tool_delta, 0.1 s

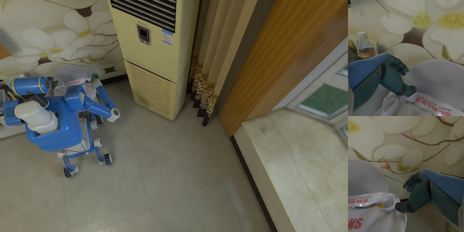R -746 1857 1200, -61 77 18, 21 -6 98, 48, tips 15 14 124, 21 77 125, 4 78 125. L -1083 1822 1162, 35 73 59, 87 -2 -50, 46, tips 15 -17 125, 21 -79 126, 4 -77 125. Base. Camera 2406, 3 91 40, 100 -3 0

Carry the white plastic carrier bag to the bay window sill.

R503497521504483503493t500504500i500497500m500497500 L483506512507490493488t501488498i500509499m500504499
